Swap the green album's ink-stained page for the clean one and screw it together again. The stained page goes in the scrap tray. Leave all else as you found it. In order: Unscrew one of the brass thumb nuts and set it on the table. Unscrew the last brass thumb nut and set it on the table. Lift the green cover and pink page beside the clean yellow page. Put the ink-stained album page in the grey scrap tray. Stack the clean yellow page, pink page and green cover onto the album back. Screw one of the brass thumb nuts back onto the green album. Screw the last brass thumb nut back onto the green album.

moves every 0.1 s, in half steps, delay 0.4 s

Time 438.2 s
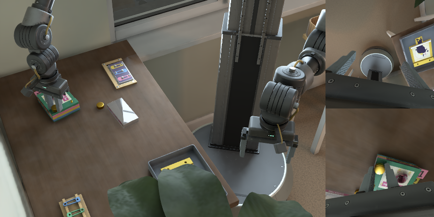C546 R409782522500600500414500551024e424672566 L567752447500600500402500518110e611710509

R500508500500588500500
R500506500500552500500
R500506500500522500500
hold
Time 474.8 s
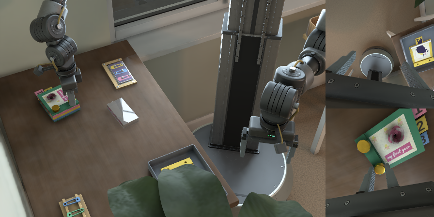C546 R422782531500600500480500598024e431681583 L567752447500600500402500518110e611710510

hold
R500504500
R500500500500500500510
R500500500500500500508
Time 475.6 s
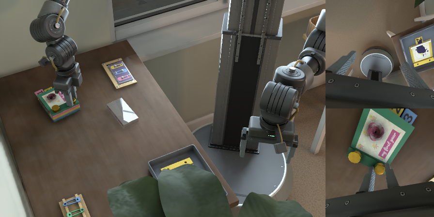C546 R422782531500600500522500598024e433684584 L567752447500600500402500518110e611710510

R500496500500442500500
R500494500500410500500
R499494498500388500500
R502496499500376500500
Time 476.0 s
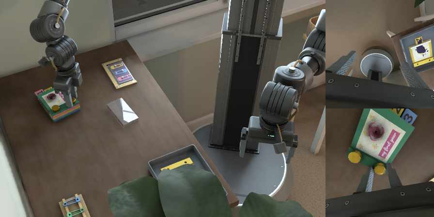C546 R422782531500600500521500598032e433684584 L567752447500600500402500518110e611710509

R502498499500374500500
R501498502500374500500
R500498500500374500500
R500500500500374500500
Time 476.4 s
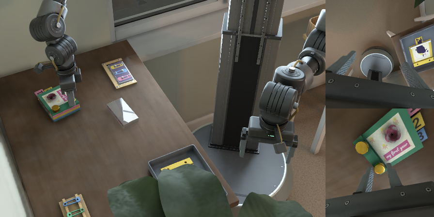C546 R422782531500600500468500595032e430680583 L567752447500600500402500518110e611710509

R500500500500374500500
R500500500500374500500
R500500500500378500500
R500500500500394500500
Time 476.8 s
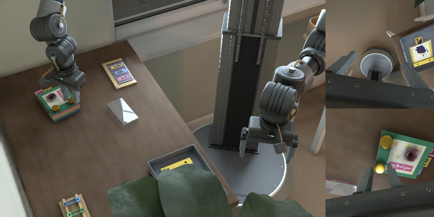C546 R422781531500600500408500538032e426674580 L567752447500600500402500518110e611710510

R500498500500416500483
R501500502500448500500
hold
hold
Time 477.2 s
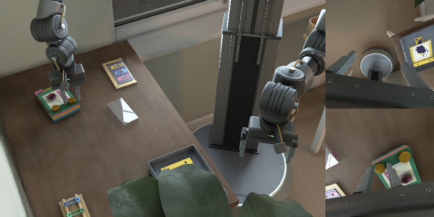C546 R422782531500600500410500456032e424671577 L567752447500600500402500518110e611710510

R500500500500506500500
R500504500500530500500
R500506500500560500500
R500508500500588500500
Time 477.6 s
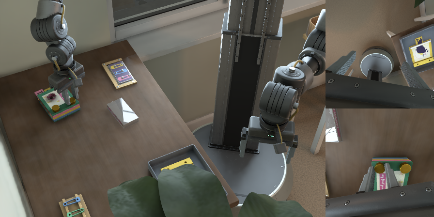C546 R422781531500600500435500424024e423669576 L567752447500600500402500518110e611710510

R500508500500604500500
R500508500500612500500
R500508500500614500500e511518510
R500510500500614500500
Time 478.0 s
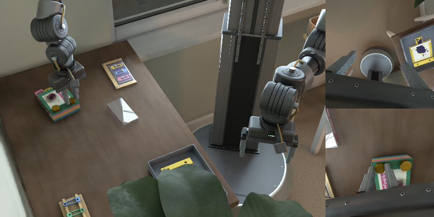C546 R422781531500600500422500438024e423670576 L567752447500600500402500518110e611710510

R500510500500612500500
R501512502500600500500
R501514502500586500500
R501516502500568500500
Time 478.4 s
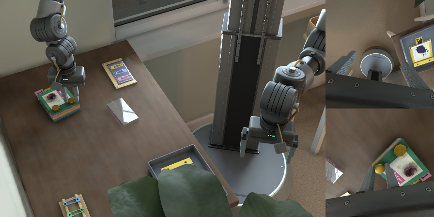C546 R422781531500600500400500504024e425673579 L567752447500600500402500518110e611710510

R501516502500556500500
R501518502500534500500
hold
hold
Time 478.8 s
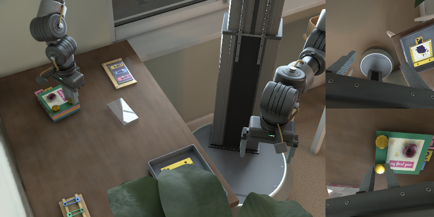C546 R422781531500600500424500565024e427676581 L567752447500600500402500518110e611710510

hold
R501508502
R501502502501504497520
R501500502
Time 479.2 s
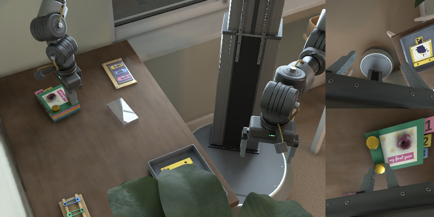C546 R421781531499600500442500582024e429678582 L567752447500600500402500518110e611710510

hold
R502498499500500500500
R502496499
R502490499
R497478499
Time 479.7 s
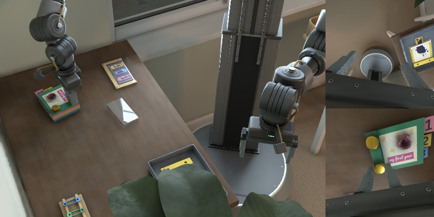C546 R421782531500600500443500582037e429678582 L567752447500600500402500518110e611710510

R493456500
R486432497500500500540
R476410492500500500540
R465400489500500500540
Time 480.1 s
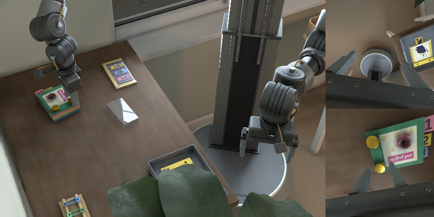C546 R422781531500600500443500582044e428678582 L567752447500600500402500518110e611710509

R458400487500500500540
R456406488500500500540
R465428489500500500536
R477452493
